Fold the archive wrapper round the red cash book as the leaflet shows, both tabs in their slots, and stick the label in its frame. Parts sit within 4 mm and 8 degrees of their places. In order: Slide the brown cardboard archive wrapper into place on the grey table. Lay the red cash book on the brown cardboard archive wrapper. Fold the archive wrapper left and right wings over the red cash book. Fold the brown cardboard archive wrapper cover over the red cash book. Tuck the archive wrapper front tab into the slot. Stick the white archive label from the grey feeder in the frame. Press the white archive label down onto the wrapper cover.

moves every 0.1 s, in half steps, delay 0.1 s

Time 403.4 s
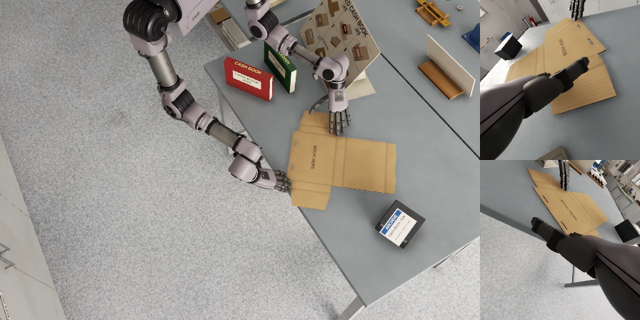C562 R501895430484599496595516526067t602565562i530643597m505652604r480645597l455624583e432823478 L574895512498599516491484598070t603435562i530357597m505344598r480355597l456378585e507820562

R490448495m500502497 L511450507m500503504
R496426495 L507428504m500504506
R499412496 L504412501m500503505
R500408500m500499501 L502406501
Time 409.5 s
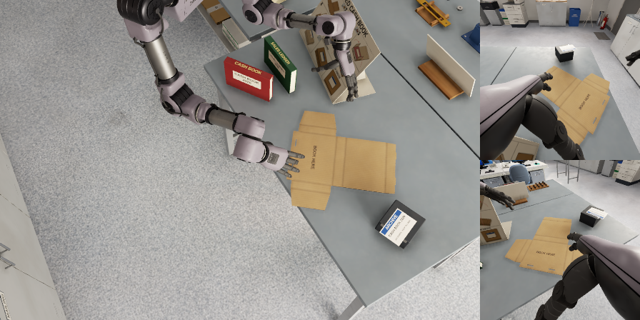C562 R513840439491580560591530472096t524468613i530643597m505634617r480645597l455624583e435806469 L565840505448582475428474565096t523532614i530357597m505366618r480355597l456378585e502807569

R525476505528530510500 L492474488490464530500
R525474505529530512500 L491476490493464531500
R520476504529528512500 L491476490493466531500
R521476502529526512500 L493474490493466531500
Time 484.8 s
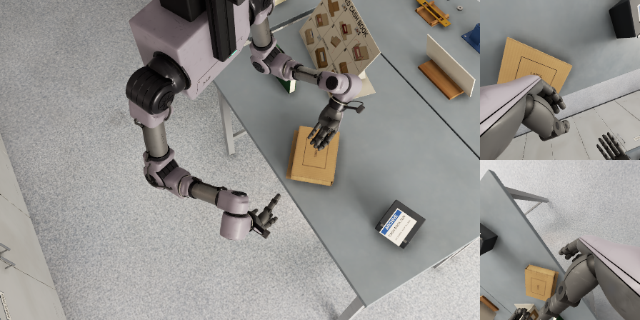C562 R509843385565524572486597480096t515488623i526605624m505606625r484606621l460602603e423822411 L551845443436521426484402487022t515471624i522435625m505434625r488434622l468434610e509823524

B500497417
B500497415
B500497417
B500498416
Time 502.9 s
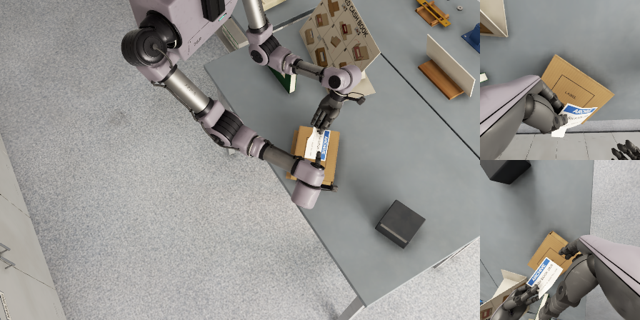C562 R550848427523517596500598482096t515488623i526605624m505606625r484606621l460602603e475802438 L558860469448541425491410457000t515461624i521450625m505449625r489452622l472451610e507820532

hold
hold
hold
hold
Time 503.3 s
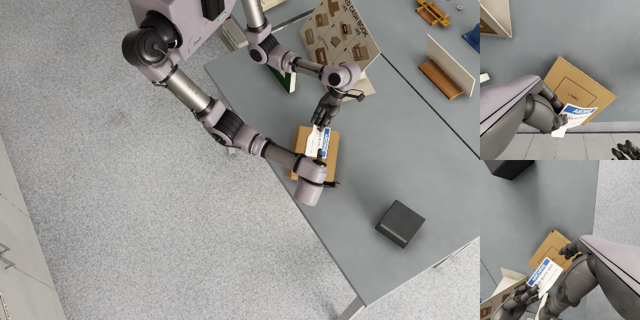C562 R550848429522517596500598482096t515488623i526605624m505606625r484606621l460602603e476802439 L558860470449541425491410457000t515461624i521450625m505449625r489452622l472451610e506820533

R503520516504500499500 L499522496500502500500
R507540531508500498500 L497544490
R508548539510500499500 L497552490500502500500
R509546537508500500500 L498548492500502500500
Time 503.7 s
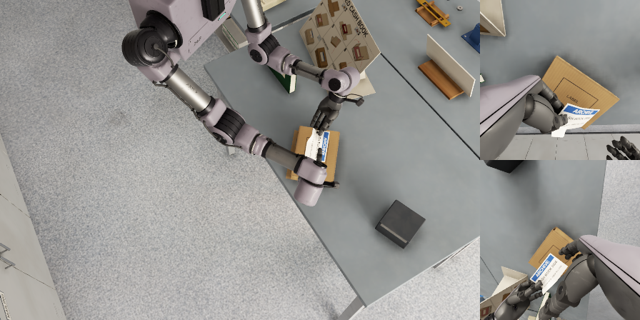C562 R551853433521513597501599486096t515488623i526605624m505606625r484606621l460602603e476802439 L558866469448541425491410457000t515461624i521450625m505449625r489452622l472451610e506820533

R509548537508500498500 L498538494t501491497m500502499
R509544535508500498500 L500524500
R506532532 L499520504
R506518527 L502518508
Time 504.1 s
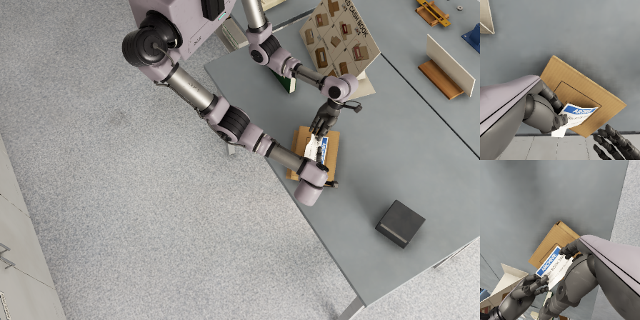C562 R553863441521507598502600493096t515488623i526605624m505606625r484606621l460602603e480799439 L557873468447540426491410458000t515461624i521450625m505449625r489452622l472451610e507820532

R506514527 L501518510
R506512527 L501518510
R506510525 L502520508
R505510524 L502518506
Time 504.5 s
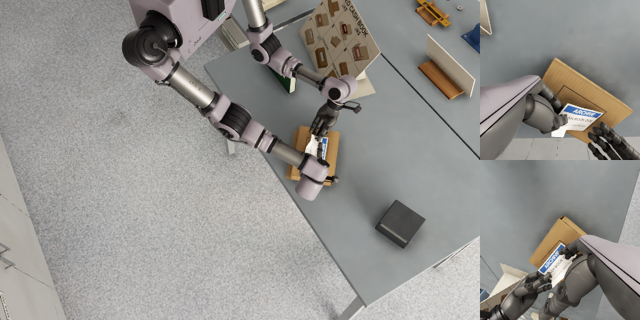C562 R554865447521507597502600492096t515488623i526605624m505606625r484606621l460602603e481799442 L558877470447541425491410458000t515461624i521450625m505449625r489452622l472451610e508820533

R502508514 L501510504
hold
R500500500
hold
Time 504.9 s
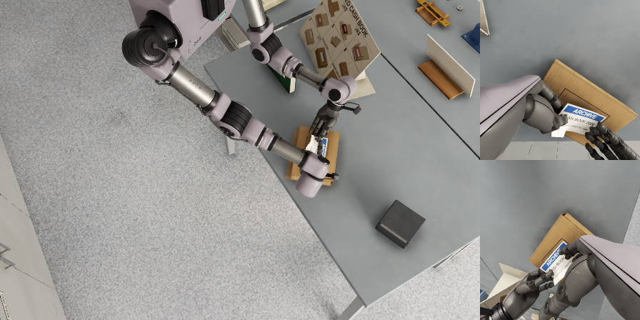C562 R555867449521507597502600492096t515488623i526605624m505606625r484606621l460602603e481799444 L558879471447541425491410458000t515461624i521450625m505449625r489452622l472451610e508820534

R501500502
R502504506 L499498498
R504506511 L499498496
R504506513 L499498496
R502508514 L499498496
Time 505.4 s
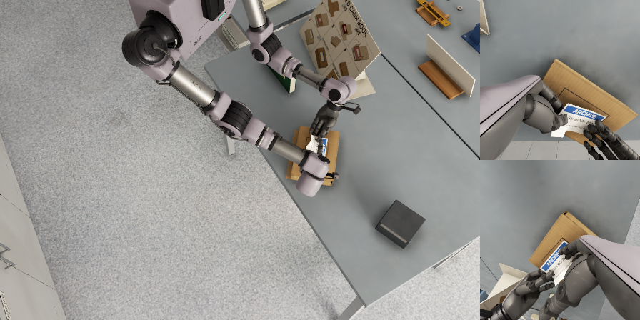C562 R555867451521507597502600492096t515488623i526605624m505606625r484606621l460602603e482799444 L558879471447541425491410457000t515461624i521450625m505449625r489452622l472451610e508820533

R502510514 L499498496
R502510512
R502512508 L499498498
R499514504
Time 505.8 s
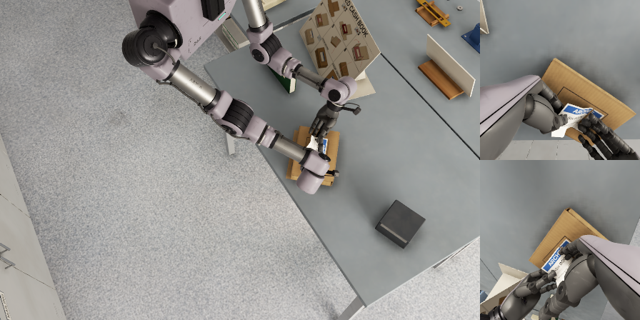C562 R556869453521507597502600492096t515488623i526605624m505604626r484606621l460602603e483798445 L558879470447541426491410457000t515461624i521450625m505449625r489452622l472451610e508820533

Rm500506499 L500500500
Rm500510498
Rm500512498r500503500
Rm500513497
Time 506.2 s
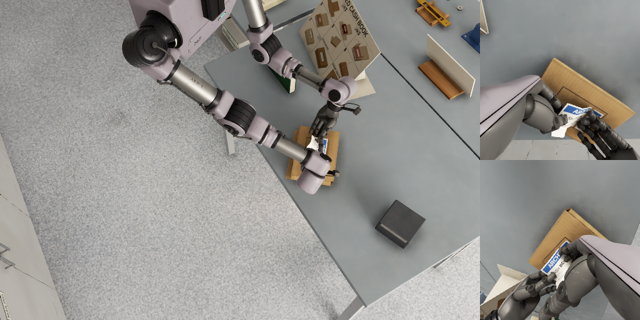C562 R556870454521508597501600492096t515488623i526605624m505599627r484604622l460602603e485796444 L558878470447541425491410458000t515461624i521450625m505449625r489452622l472451610e508820533

Rm500515497r500504499
Rm500516496
Rm500517496
Rm500518495
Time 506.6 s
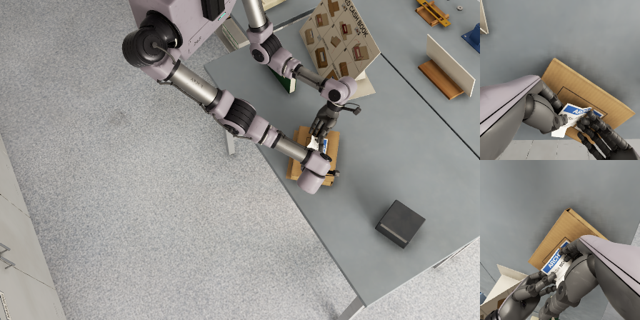C562 R556870454521508597501600491096t515487623i526605624m505600627r484605622l460602603e485796444 L558878470447541425491410458000t515461624i521450625m505449625r489452622l472451610e508820533

Rm500519495r500503499
Rm500520494 Lt499504500i500498501m500501499
Rm500521494
Rm500522494r500503499
Rm500522493 Lt499504500
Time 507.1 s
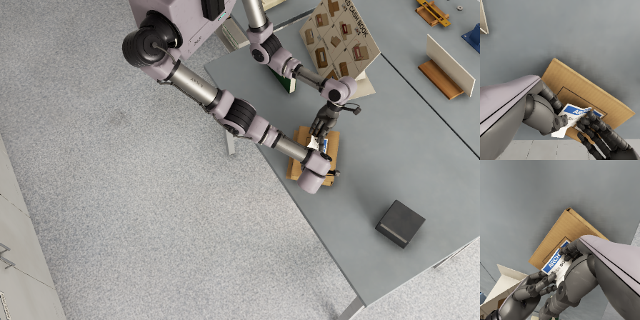C562 R556870454521508597501600492096t515487623i526605624m505601626r484606622l460602603e485796444 L558878470447541425491410458000t514464624i521450625m505449625r489452622l472451610e508820533

Rm500523493 Lt499505500
Rm500523492r500502499 Lt499506500m500501499
Rm500524492 Lt499507500
Rm500525491 Lt499507500
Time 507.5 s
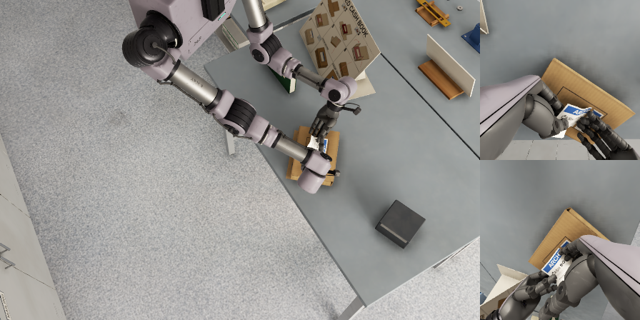C562 R556870454521508597501600492096t515487623i526605624m505602627r484607622l460602603e485796444 L558878470447541425491410458004t513469624i521450625m505449625r489452622l472451610e508820533

Rm500525491 Lt499508500m500501499
Rm500526491 Lt499505500i500498501
Rm500526491
Rm500527490 Li500498500
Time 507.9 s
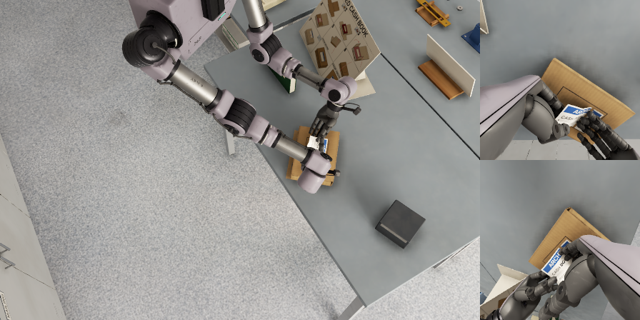C562 R556870454521508597501600492096t515487623i526605624m505602626r484607621l460602603e485796444 L558878470447541425491410458013t512478624i521449626m505450624r489453622l472451610e508820533

Rm500528490r500501499 Lm500501499
hold
Rm500528489r500500499 Li500498501
Rm500528489r500500501
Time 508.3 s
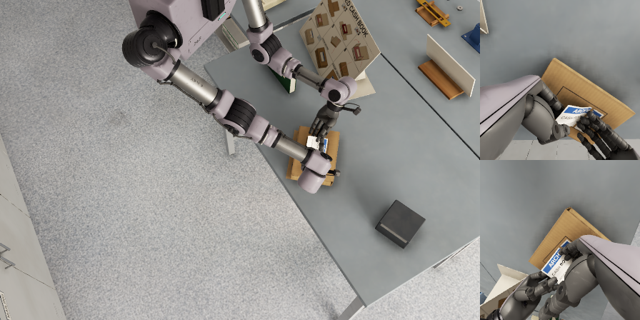C562 R556870454521508597500600492096t515487623i526605624m505603626r484607621l460602603e485796444 L558878470447541425491410457012t512478624i521451625m505451623r489453621l472451610e508820533

Rm500529488r500500501 Lm500497500r500498500
Li500498500
Rm500530488r500499500 Li500498501m500497501r500498500
Lm500496501r500498500
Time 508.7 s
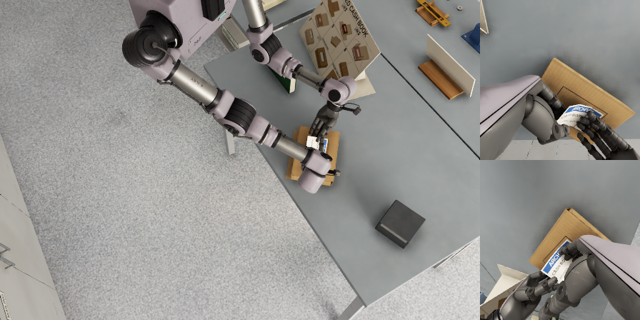C562 R556869454521508597500600492096t515488623i526605624m505604626r484607622l460602603e485796444 L558878470447541425491410458015t512478624i521448626m505449623r489451621l472451610e508820533

Li500498500m500496501r500498500
Rm500530487 Li500498500m500496501r500498500
Lm500496501r500498500
Li500498500m500496501
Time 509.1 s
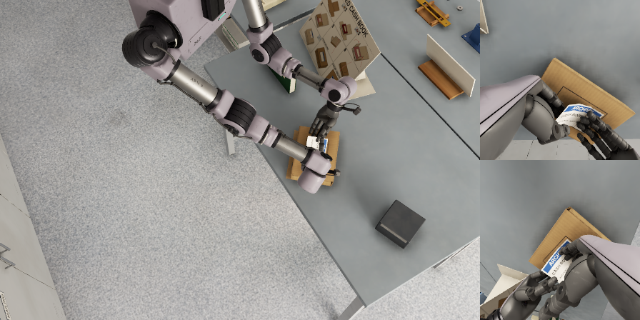C562 R556869454521508597500600492096t515487623i526605624m505604626r484606621l460602603e485796444 L558878470447541426491410457018t512478624i521446626m505444624r489449621l472451610e508820533

Rm500531487 Li500498500m500497501r500500499
Li500498500
Li500498500
Lr500501499
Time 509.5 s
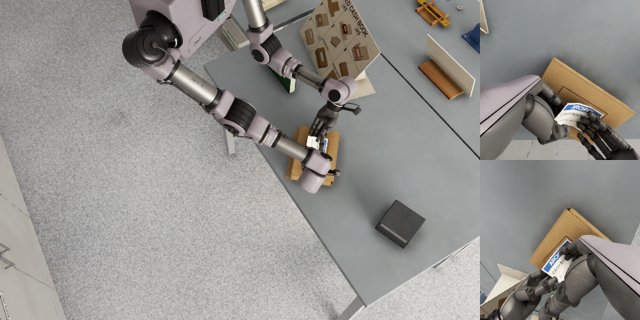C562 R556869454521508597500600492096t515487623i526605624m505604626r484606621l460602603e485796444 L558878470447541426491410457021t512478624i521443626m505441625r489449621l472451610e508820533

Li500501499
Rm500531487 Li500504499r500501499
Li500505498r500501499
Li500504499r500501499
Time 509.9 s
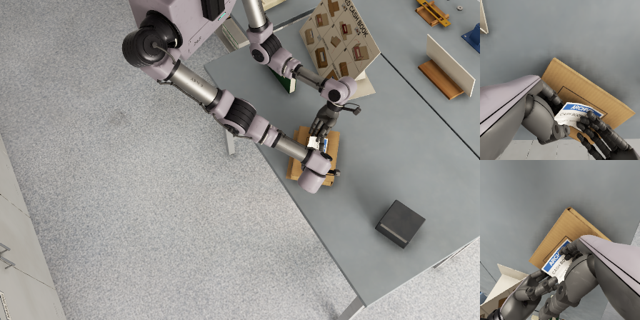C562 R556869454521508597500600492096t515487623i526605624m505604626r484606621l460602603e485796444 L558878470447541425491410458021t512478624i521444626m505440625r489449620l472451610e508820533

Rm500532487 Li500504499r500501499
Li500500501r500501499
L499500504i500499500r500501499
Lt500501500i500498500r500501499
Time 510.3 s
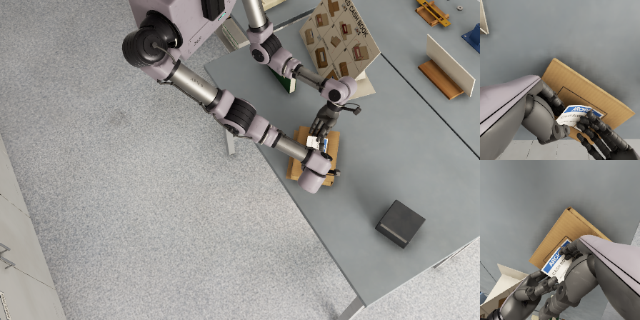C562 R556869454521508597500600492096t515487623i526605624m505605626r484606621l460602603e485796444 L558878470447541425491410457019t512478624i521448625m505440625r489451618l472451610e508820533

L500502506r500501499
Lr500501499
L499500504
Rm500530487 L499500504
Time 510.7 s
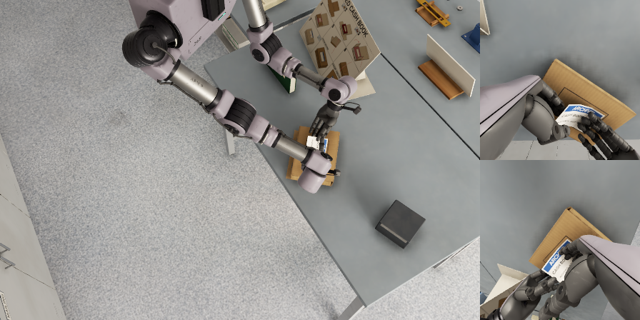C562 R557869454521508597500600492096t515487623i526605624m505606626r484606621l460602603e485796444 L558879471447541425491410458021t512479624i521446625m505440625r489452617l472451610e508820533

L500500506
hold
hold
L500500500
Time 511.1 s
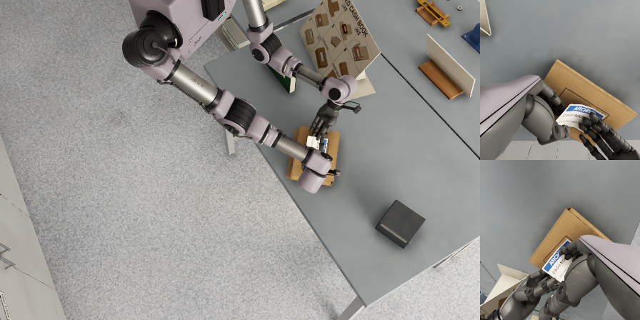C562 R557869454521508597500600492096t515487623i526605624m505605626r484606621l460602603e485796444 L558878471447541425491410457021t512479624i521446625m505440625r489452617l472451610e508820534

hold
L501500502t503492500i501490500m500495500r499483505l498491501
L500498508t503495500i501486500m500492500r499484504l496481500
Rm500529487 L501496516t503500500i501485500m500490500r498482503l496481500
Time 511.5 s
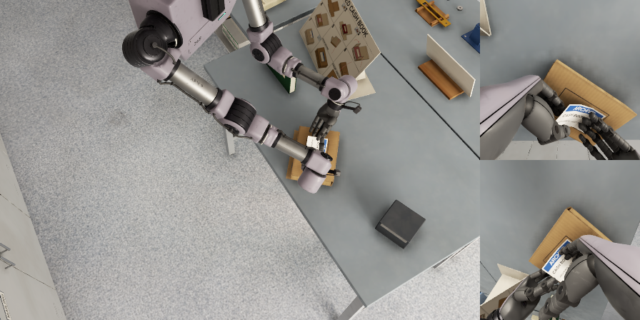C562 R557869454521508597500600492096t515487623i526605624m505606626r484606621l460602603e485796444 L558878471447541425491410458021t512478624i521444625m505439625r489449618l471450610e508820534

L503494524t501507500i501487500m500487500r499486501l497483499
L504492528t500510500i501489500m500484500r499485501l498490500
L505484530t500511500i501489500m500481499r499487500l497487500
L505478530496498499500t500511500i501489500m500478499r499488500l497487500
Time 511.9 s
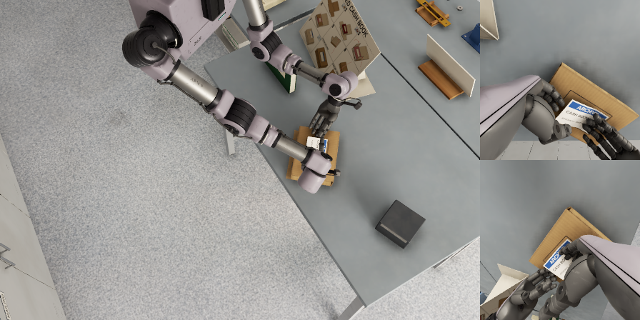C562 R557869454521508597500600492096t515487623i526605624m505605626r484606621l460602603e485796444 L559877475447541426490410457039t515480624i523426625m505427625r487426622l467427610e508821537

L503474522489490497500t500512500i501489500m500478498r499489500l497487499
L500472513480482498500t500512500i501489500m500484499r499489500l498490498
L498470507477478499500t500512500i501489500m500493500r499489500l498491497
L499470504474476497500t500511500i501490500m500498502r499489500l498492497
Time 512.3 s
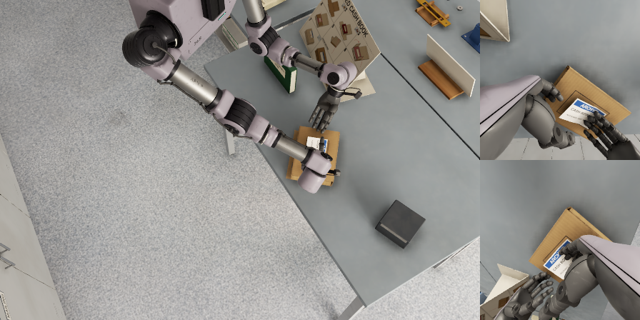C562 R557869454521508597500600492096t515487623i526605624m505605626r484606621l460602603e485796444 L560871479453536419492407464073t515495624i524412625m505401623r485411622l463411609e506822546

L498472501474476497500t500511500i501489500m500498502r499489500l498493497
L499474502476476497500t500510498i501493500m500495501r499490500l498492496
L499474502476476497500i500495500l499494497
L499474502476478497500t500503499i500497499m500497500
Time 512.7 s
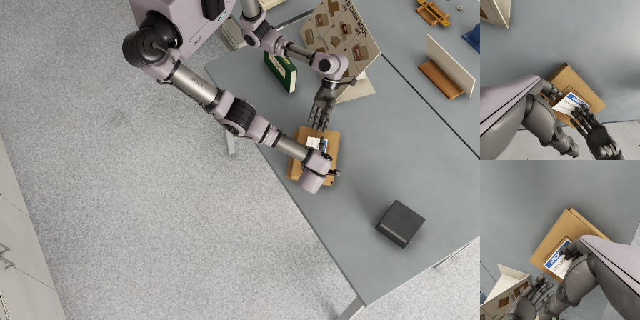C562 R557869454521508597500600492096t515487623i526605624m505605626r484606621l460602603e485796444 L561864479470521407495402480096t515509624i526397625m505397625r484397622l461402605e499824558

L499484502485486498500r500499500
Rm500530487
hold
hold
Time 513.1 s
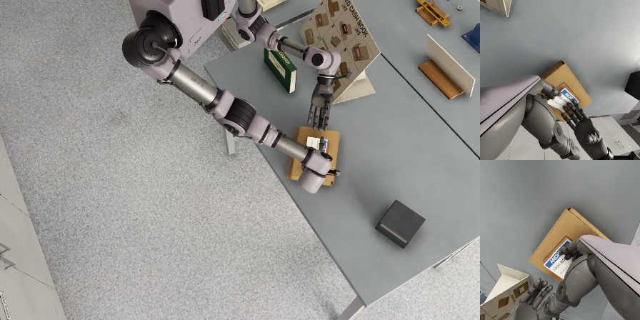C562 R557869454521508597500600492096t515487623i526605624m505605626r484606621l460602603e485796444 L561860479480510403495401490096t515512623i526398626m505394625r484394622l460398603e495823564

L498500501
hold
hold
hold
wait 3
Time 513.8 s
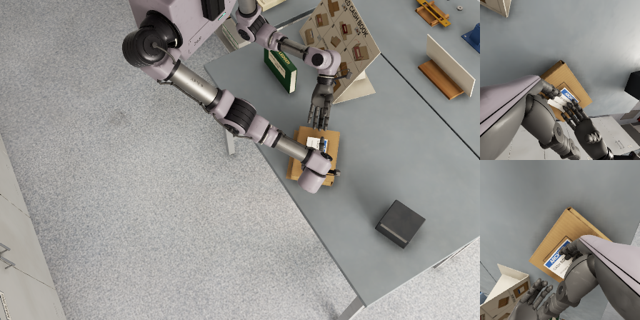C562 R557869454521508597500600492096t515487623i526605624m505605626r484606621l460602603e485796444 L561860479480511403495401490096t515512623i526398626m505394625r484394622l460398603e495823564

hold
hold
hold
hold
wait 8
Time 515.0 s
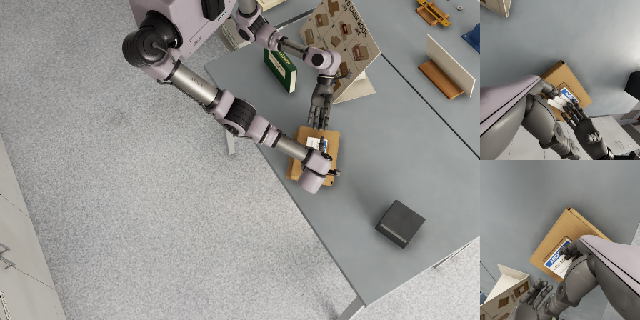C562 R557869454521508597500600492096t515487623i526605624m505605626r484606621l460602603e485796444 L561860479480511403495401490096t515512623i526398626m505394625r484394622l460398603e495823564

hold
hold
hold
hold
Rm500531487
hold
hold
Rm500530487
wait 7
Rm500529487
hold
hold
hold
hold
hold
hold
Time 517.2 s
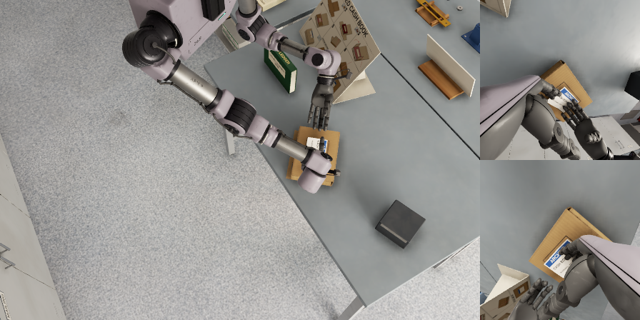C562 R557869454521508597500600492096t515487623i526605624m505605626r484606621l460602603e485796444 L561860479480511403495401490096t515512623i526398626m505394625r484394622l460398603e495823564

R493500496 L498504494496500501500
R490488488 L496508487492500500500
R485480465497500497500 L494508481490500501500
R482474441492500500500m500519491 L494508479490500503500
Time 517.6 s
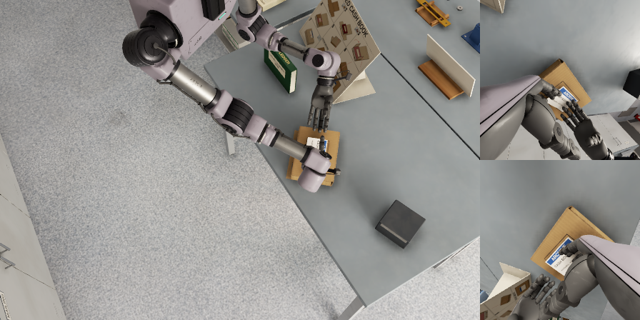C562 R556867453521507597501600492096t515487623i526605624m505618622r484606621l460602603e483799446 L561861478480507402495400494096t515512623i526398625m505394625r484394622l460398603e495824563

R481470431490500501500m500511494 L496508480490500503500
R484468436492500500500m500497502 L495508478492500502500
R489470449494500500500m500480509 L492512461496500501500
R492470459494500500500m500477510 L488516441
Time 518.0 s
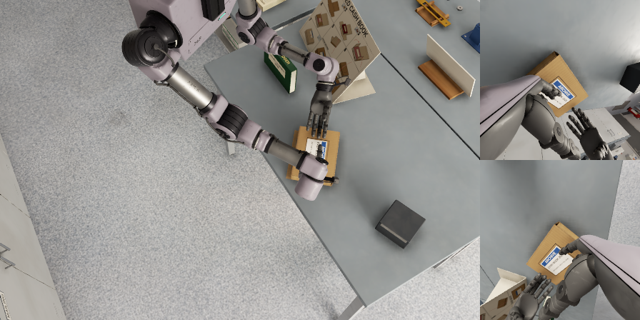C562 R553861440522514597500599485096t515487623i526605624m505629617r484606621l460602603e478802443 L559862473480500402497400500096t515512623i526398625m505394625r484394622l460398603e495824560

R491470463494500502500m500482506 L485518429
R492470467494500502500 L485518431
R494470468494500500500 L489520449
R494470468494500500500 L495520470
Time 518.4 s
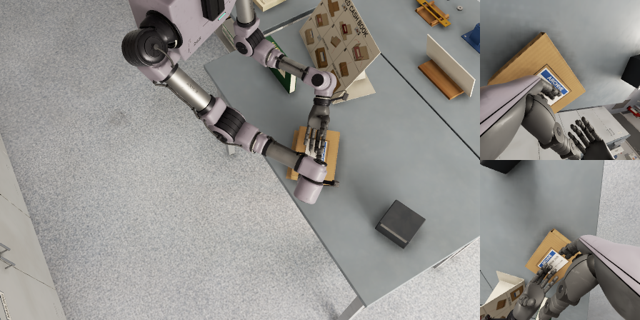C562 R551854432522519596499598480096t516488623i526605624m505607625r484606621l460602603e476803441 L556866458480500402497400501096t515512623i526398625m505394625r484394622l460398603e493824546

R493472469494500502500 L496520489
R493474471494500502500 L499516496
R496484480 L502510506
L503508518m500496499
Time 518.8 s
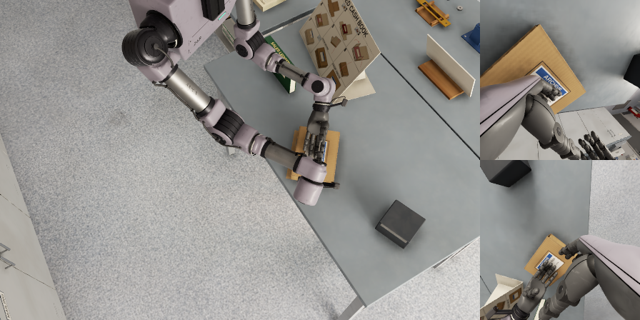C562 R550848425522524595498597476096t515488623i526605624m505607625r484606621l460602603e475803439 L556869456480500402497400500096t515512623i526398625m505398626r484394622l460398603e493823542

L504506526m500494498
L504506532m500493498
L503506530m500492498
L503508530m500491498
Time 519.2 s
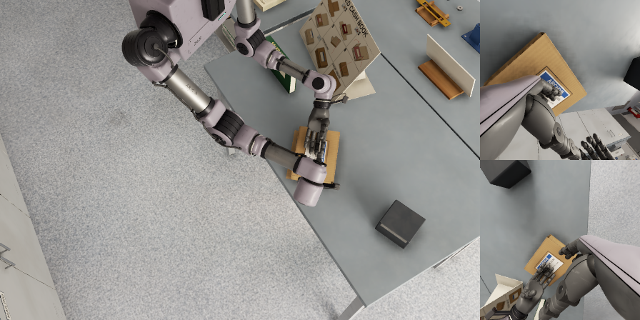C562 R549848425522524595498597476096t515488623i526605624m505607625r484606621l460602603e476802438 L557869460480500402497400501096t515512623i526397625m505398626r484394622l460398603e494824545

L503508530m500491497
L504506532m500490497
L502508533
L502508533m500489496
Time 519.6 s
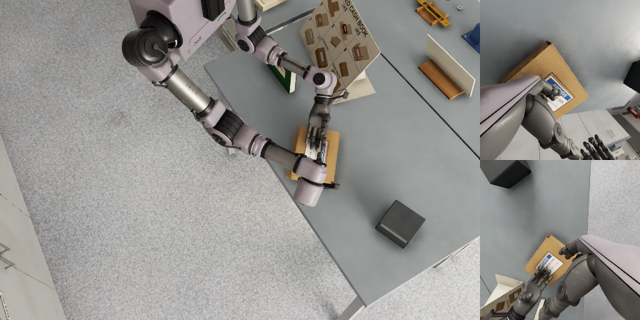C562 R549848425522524595498597476096t515488623i526605624m505607625r484606621l460602603e476802438 L558869465480500402497400501096t515512623i526397625m505397626r484394622l460398603e495824550

L503508530
L503508530m500488496
L501508523m500487496
L498508515m500486496
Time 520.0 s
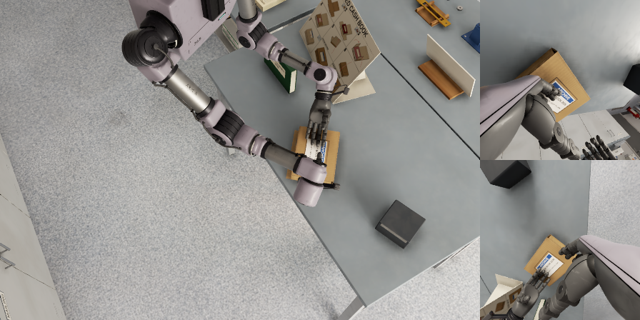C562 R550848425522524595498597476096t515488623i526605624m505607625r484606621l460602603e476802438 L559869469480500402497400501096t515512623i526397625m505397626r484394622l460398603e496824555

R498500501
Lm500486495
Lm500485495
hold
R499502502 Lm500484495
hold
Lm500484495
hold
Lm500483494
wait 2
Lm500483494
Lm500482494
L498502513
L500488521
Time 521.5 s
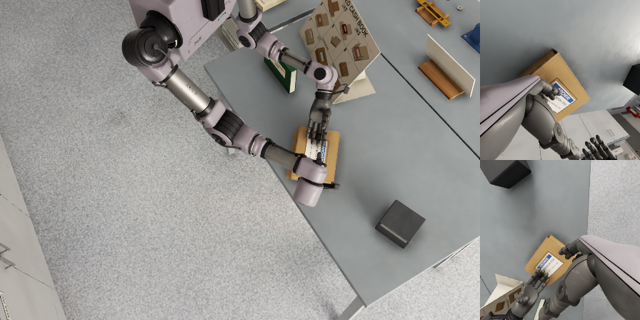C562 R549848425522524595498597476096t515488623i526605624m505607625r484606621l460602603e475802438 L559869469480499402497400501096t515512623i526396625m505395626r484394622l460398603e496824556

L502472535506500498500
L508456554513500496500m500490496
L513444563518500497500m500506502
L514440567520500496500m500513504
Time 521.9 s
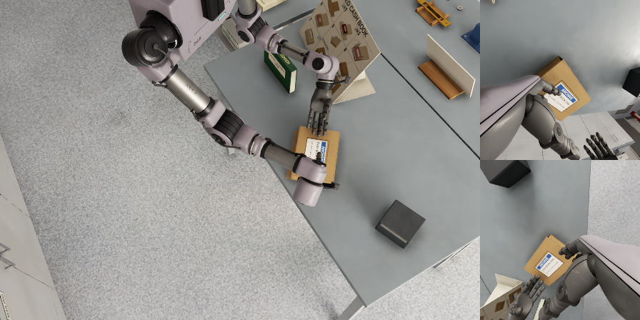C562 R549848425522524595498597476096t515488623i526605624m505607625r484606621l460602603e475803438 L561861478480507402495400494096t515512623i526396625m505378620r484394622l460398603e495824562

L514442567520500496500m500513504
L512442567520500496500m500508502
L510452553516500497500m500504501
L506476527m500502501
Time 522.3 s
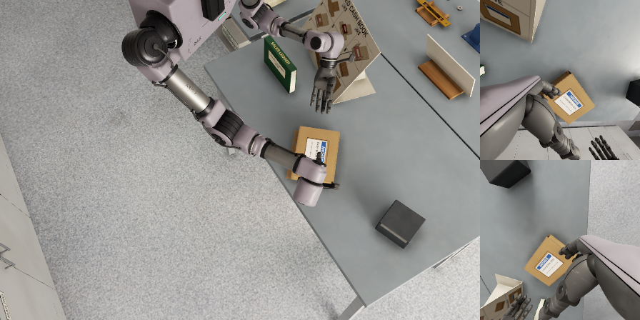C562 R549848425522524595498597476096t515488623i526605624m505607625r484606621l460602603e475802438 L564849493482522404492403479096t515512623i526396625m505392624r484394622l460398603e499821576

L501494504502502499500
hold
hold
hold
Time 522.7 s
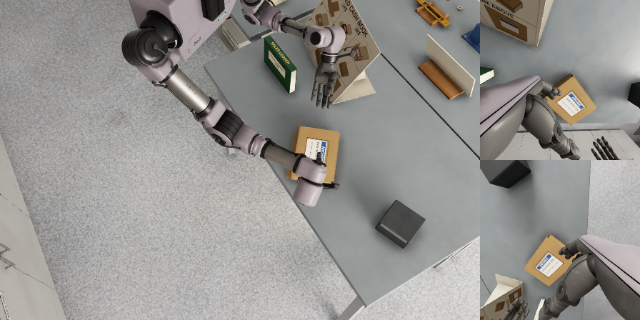C562 R549848425522524595498597476096t515488623i526605624m505607625r484606621l460602603e475802438 L564848494481524405492403477096t515512623i526396625m505394625r484394622l460398603e501819580

hold
hold
hold
hold
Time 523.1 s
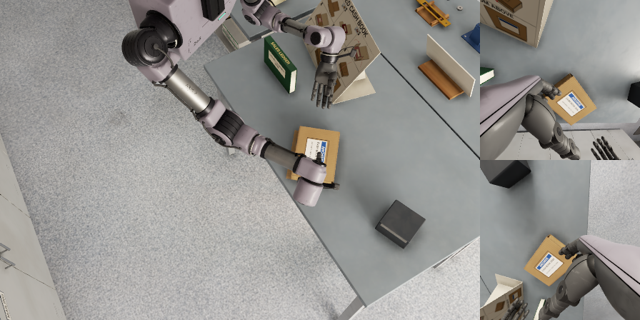C562 R549848425522524595498597476096t515488623i526605624m505607625r484606621l460602603e475802438 L564848494481524405492403477096t515512623i526396625m505394625r484394622l460398603e501819580

hold
hold
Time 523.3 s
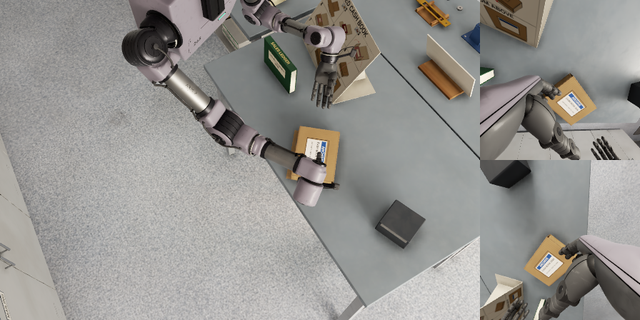C562 R549848425522524595498597476096t515488623i526605624m505607625r484606621l460602603e475802438 L564848494481524405492403477096t515512623i526396625m505394625r484394622l460398603e501819580

hold
hold
hold
hold
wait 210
done
